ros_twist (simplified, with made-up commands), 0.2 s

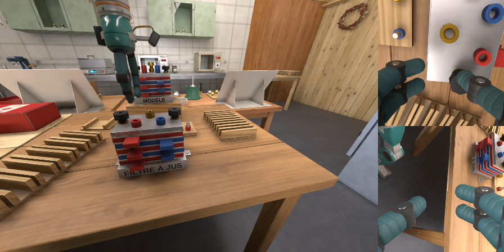R 296 -224 280, -10 73 -68, 55 61 57, 30, tips 0 -24 145, 12 23 147, -12 23 146. L 403 318 186, 0 -1 -100, -74 -67 0, 32, tips 0 25 146, 12 -24 147, -12 -24 147. Base. Head 28 27. Camera 189 43 255, 79 42 -45, 47 -88 0

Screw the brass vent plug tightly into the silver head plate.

right_twist: {linear: {x: 0.000, y: 0.000, z: 0.000}, angular: {x: 0.00, y: 0.00, z: 0.00}}
right_gripper: {position: 0.030}
right_thumb: {thumb_x: 0.000, thumb_y: 0.000, thumb_z: 0.000}
right_index: {index_x: 0.000, index_y: 0.000, index_z: 0.000}
right_middle: {middle_x: 0.000, middle_y: 0.000, middle_z: 0.000}
left_twist: {linear: {x: 0.080, y: -0.004, z: -0.009}, angular: {x: -0.01, y: 0.02, z: 1.63}}
left_gripper: {position: 0.033}
left_thumb: {thumb_x: 0.000, thumb_y: 0.000, thumb_z: 0.000}
left_index: {index_x: 0.000, index_y: 0.000, index_z: 0.000}
left_middle: {middle_x: 0.000, middle_y: 0.000, middle_z: 0.000}
cmd_vel: {linear: {x: 0.000, y: 0.000}, angular: {z: 0.00}}
head: {pan: 0.00, tilt: 0.00}
